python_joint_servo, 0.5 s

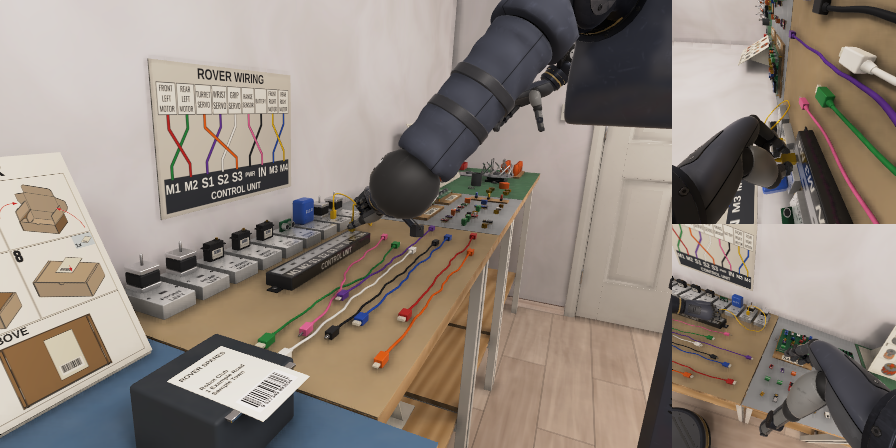R joints 86 82 -91 117 99 -46 13, 464 -276 289, -13 32 -94, 92 39 0, 96, tips 15 -12 123, 21 106 124, 4 106 125, -13 107 122, -28 104 102. L joints 15 37 -47 97 -13 -28 0, 572 181 48, 70 30 -64, -49 86 -14, 1, tips 12 -36 123, 16 -59 126, 7 -45 63, -10 -43 56, -22 -42 51. Torso joints 812. Base. Camera -299 825 335, 80 -54 -25, -55 -83 2
right.servo_j([1.507, 1.435, -1.585, 2.036, 1.733, -0.805, 0.229])
right.gripper.move(0.096)
right.move_thumb(0.015, -0.012, 0.123)
right.move_index(0.021, 0.106, 0.124)
right.move_middle(0.004, 0.106, 0.125)
right.move_ring(-0.013, 0.107, 0.122)
right.move_little(-0.028, 0.104, 0.102)
left.servo_j([0.267, 0.639, -0.817, 1.686, -0.232, -0.489, 0.000])
left.gripper.move(0.001)
left.move_thumb(0.012, -0.036, 0.123)
left.move_index(0.016, -0.059, 0.126)
left.move_middle(0.007, -0.045, 0.063)
left.move_ring(-0.010, -0.043, 0.056)
left.move_little(-0.022, -0.042, 0.051)
torso.move(0.812)
base.move(0.000, 0.000, 0.000)

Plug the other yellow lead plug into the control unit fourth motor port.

right.servo_j([1.508, 1.428, -1.584, 2.032, 1.731, -0.808, 0.234])
left.servo_j([0.263, 0.636, -0.816, 1.663, -0.234, -0.473, 0.005])
left.gripper.move(0.000)
left.move_thumb(0.023, -0.069, 0.107)
left.move_index(0.023, -0.022, 0.105)
left.move_little(-0.022, -0.042, 0.050)
